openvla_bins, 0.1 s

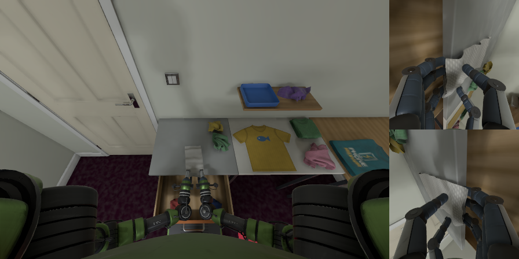R 39 298 866, -13 -25 96, 1 97 26, 23, tips 0 -20 145, 12 21 147, -12 19 146. L -37 301 865, 11 -26 96, -1 -97 -26, 30, tips 0 24 145, 12 -23 147, -12 -23 147. Base. Head 0 55. Camera 1693, 0 -57 -82

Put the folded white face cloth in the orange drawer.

128 129 127 128 128 128 33 128 129 128 128 128 128 128 127 128 129 129 127 128 128 128 61 128 128 128 128 128 128 128 128 128 128 128 128 128 128
